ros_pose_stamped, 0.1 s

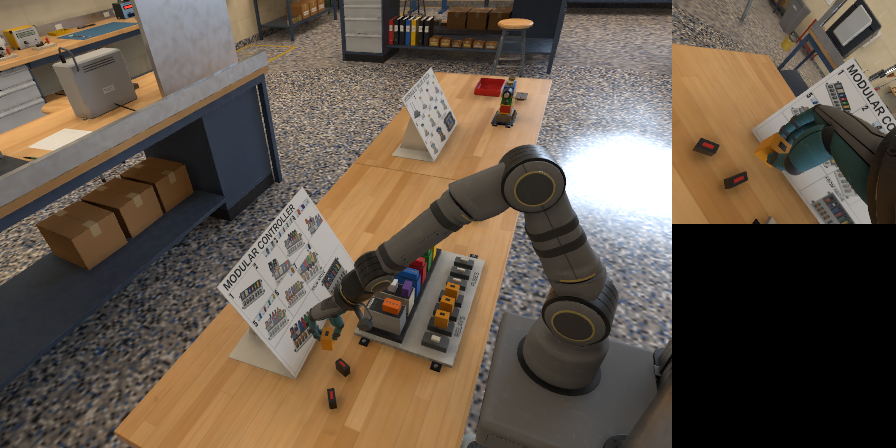R 510 124 151, -1 0 -100, 96 27 -1, 18, tips 13 24 104, 18 55 105, 3 55 105. Base. Camera 186 623 889, 39 -70 -60, -90 -43 -7
pose: {position: {x: 0.5098, y: 0.1236, z: 0.1508}, orientation: {x: -0.605, y: -0.796, z: 0.002, w: 0.002}}
gripper: {position: 0.0183}
thumb: {thumb_x: 0.0129, thumb_y: 0.0242, thumb_z: 0.1039}
index: {index_x: 0.0182, index_y: 0.0547, index_z: 0.1053}
middle: {middle_x: 0.0030, middle_y: 0.0554, middle_z: 0.1049}
base: {forward: 0.0000, left: 0.0000, turn_left: 0.000}

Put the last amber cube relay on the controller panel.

pose: {position: {x: 0.5098, y: 0.1236, z: 0.1510}, orientation: {x: -0.605, y: -0.796, z: 0.002, w: 0.002}}
gripper: {position: 0.0038}
thumb: {thumb_x: 0.0158, thumb_y: 0.0474, thumb_z: 0.0943}
index: {index_x: 0.0171, index_y: 0.0374, index_z: 0.0991}
middle: {middle_x: 0.0033, middle_y: 0.0470, middle_z: 0.1018}
base: {forward: -0.0445, left: -0.0356, turn_left: -0.004}
